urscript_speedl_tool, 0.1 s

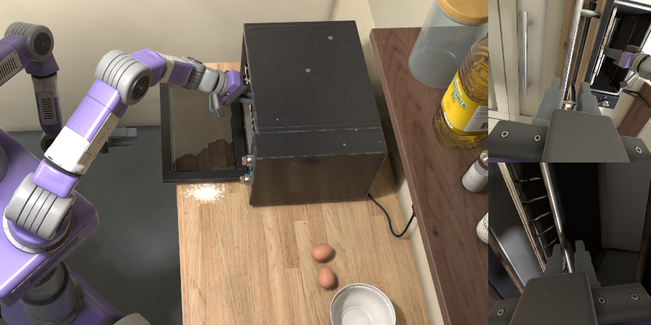R 126 1399 1058, 84 53 7, 53 -85 5, 18. L -229 1552 1020, 99 4 12, 4 -100 0, 28. Camera 1545, 5 85 52, 100 -6 0

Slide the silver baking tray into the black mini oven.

speedl(in_tool([-0.004, -0.011, -0.023, 0.00, 0.00, 0.00]), a=5) # right
rq_move(207) # right
speedl(in_tool([0.000, 0.000, 0.000, 0.00, 0.00, 0.00]), a=5) # left
rq_move(180) # left
